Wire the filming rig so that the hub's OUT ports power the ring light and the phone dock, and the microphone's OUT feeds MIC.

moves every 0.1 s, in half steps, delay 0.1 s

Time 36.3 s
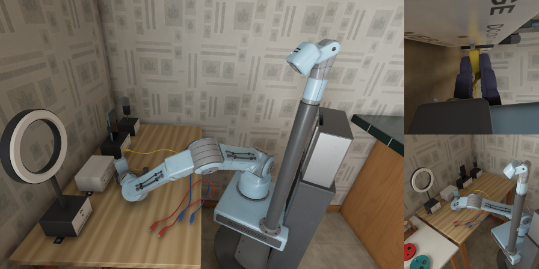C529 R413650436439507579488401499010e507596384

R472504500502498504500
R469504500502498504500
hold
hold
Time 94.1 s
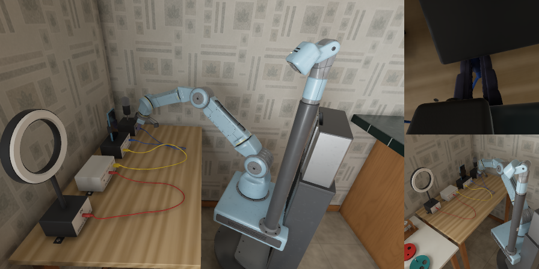C529 R411651523460591513501486599010e505582487

hold
hold
hold
hold
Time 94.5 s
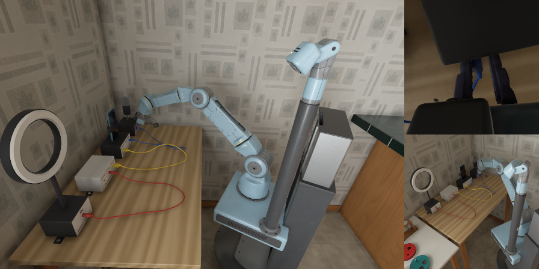C529 R411651523460591513501486599021e505582486

hold
R505488497
R513476490
R526462478
R538456464497500500500
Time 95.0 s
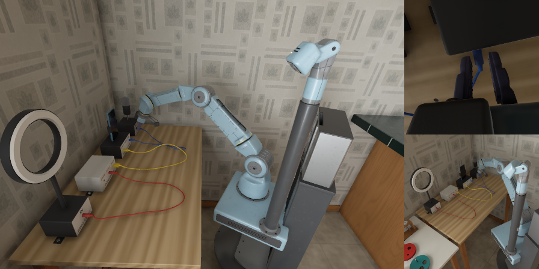C529 R413648522460591513501486599021e506580486

R547460443496500502500
R550470427494500501500
R546476416494498501500
R540480411494498501500
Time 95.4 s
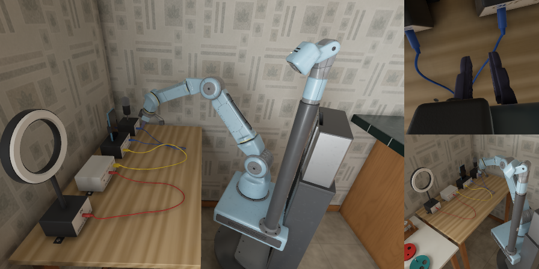C529 R423640508459591511501489599021e516567479

R528486406493500499500
R515492403492500501500
R501500402492500501500
R488508402493500499500
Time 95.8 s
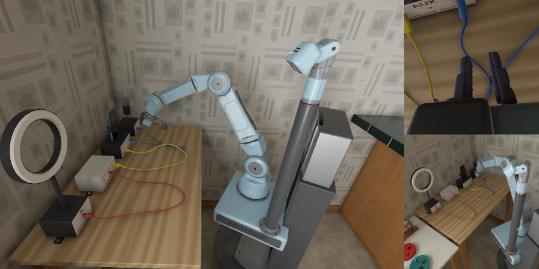C529 R428637488458591506501494600021e523559469

R474516409494500501500
R468518419493500502500
R468516435
R476512454497498500500
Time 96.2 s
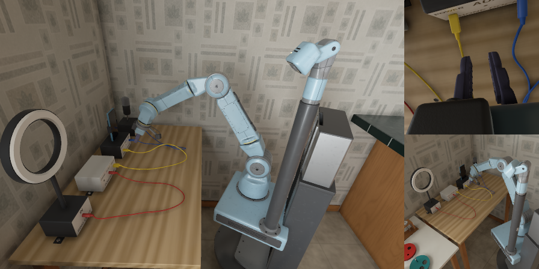C529 R423640469458591502501499600021e520559462

R486508476
hold
hold
hold
hold
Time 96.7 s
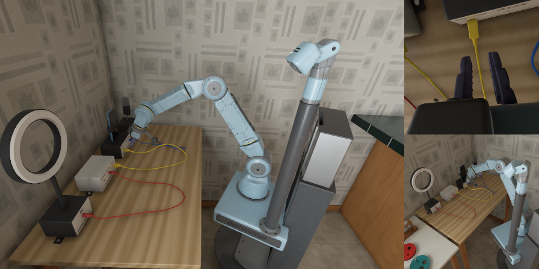C529 R420642464458591501501500600021e516560460

hold
R494520501
R490540500
R487544500
R489532501
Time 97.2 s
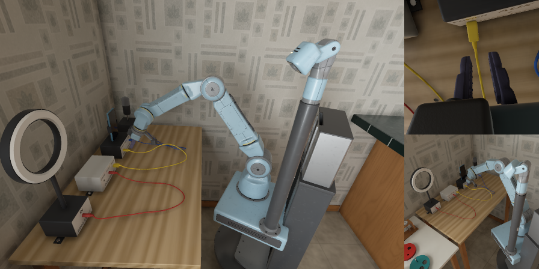C529 R419646464458591501500500600021e514562460

R491522505
R494516508
R498506506
hold
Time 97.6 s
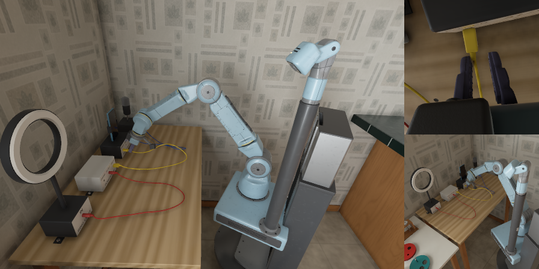C529 R417651465458591501500499600021e511565461

R500500500500502500479
hold
R500500500
hold
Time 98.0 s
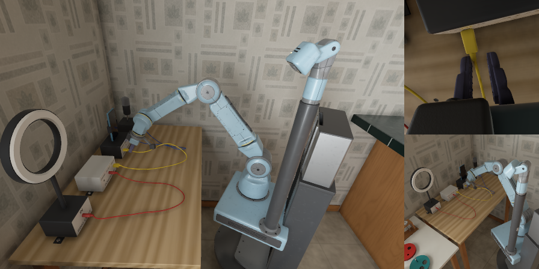C529 R417652465458591501501500600014e511565461

hold
hold
R498500499
R493500499
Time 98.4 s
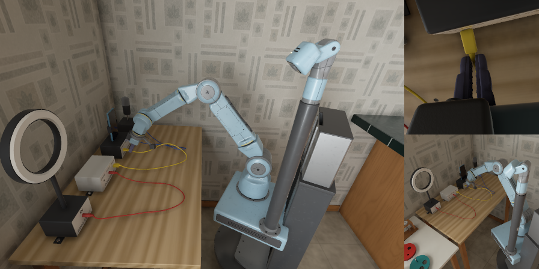C529 R417652466458591501501499600005e511565461

R487500500
R482500500499498502500
R477500499
R472500500
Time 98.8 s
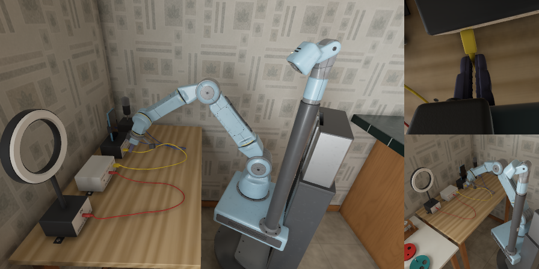C529 R417651466459591500501500600005e510566461

R469502500
hold
hold
R473502501
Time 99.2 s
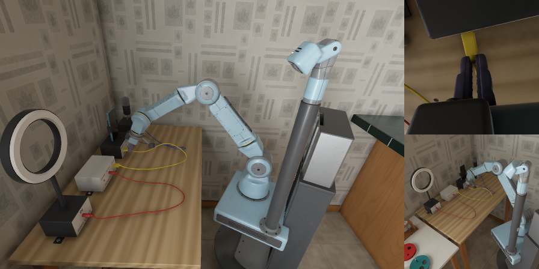C529 R416651465460592500501501600005e509567461

hold
R474502500
R484502500
R494502501
R500502500
R503502500
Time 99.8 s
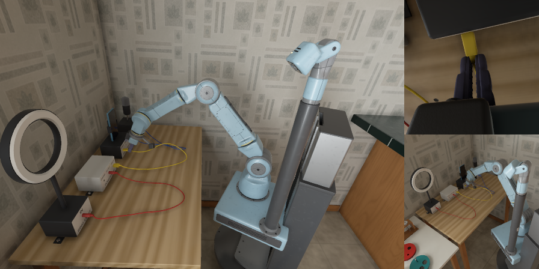C529 R416651465458591500501500600005e510566461

hold
R504500498
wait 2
R502500501
R500500500500500500512
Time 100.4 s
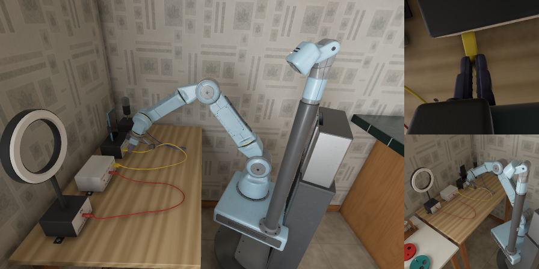C529 R416652465457590500501500600005e510565461

hold
hold
R499500502
hold
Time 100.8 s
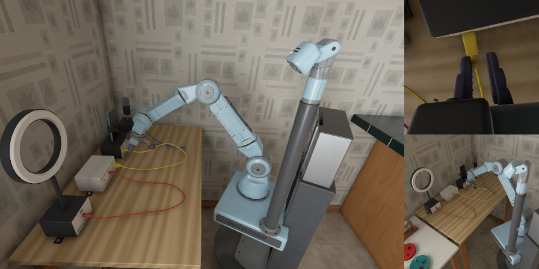C529 R416651465457590500501500600018e510566461

hold
R505486497
R515470494500500500522
R536454494
R557442498
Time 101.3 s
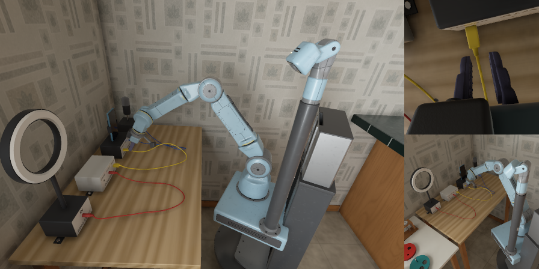C529 R419647464457590500501500600027e512564461

R573436496
R583438494
R585440495
R583442494
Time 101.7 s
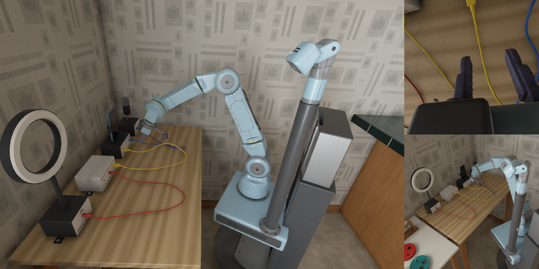C529 R435634464457590500501500600040e529553458

R568454494
R549468497
R525482498500500497500
hold
